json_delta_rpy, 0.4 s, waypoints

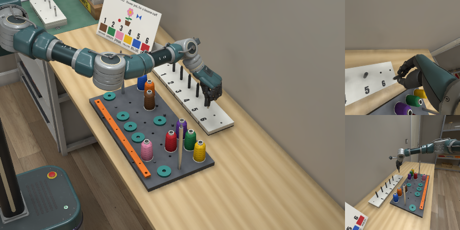R 673 -415 956, -2 1 -100, 73 -69 -2, 5, tips 15 36 124, 24 56 126, 6 56 125, -10 41 61, -21 40 55. Base. Camera -129 -1621 2140, 35 66 -67, 89 -45 2

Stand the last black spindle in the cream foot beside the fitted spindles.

{"arm": {"position": {"x": 46.0, "y": 20.8, "z": -44.6}, "rotation": {"roll": -0.7, "pitch": -0.6, "yaw": 0.0}, "grip": 0.00, "thumb": {"thumb_x": -0.2, "thumb_y": 4.2, "thumb_z": -1.1}, "index": {"index_x": -1.2, "index_y": -2.0, "index_z": -0.6}, "middle": {"middle_x": -0.1, "middle_y": -1.5, "middle_z": -0.7}, "ring": {"ring_x": -0.1, "ring_y": -0.3, "ring_z": 0.2}, "little": {"little_x": 0.3, "little_y": 0.0, "little_z": -0.2}}, "base": {"forward": 0.2, "left": 0.0, "turn_left": 0.0}}
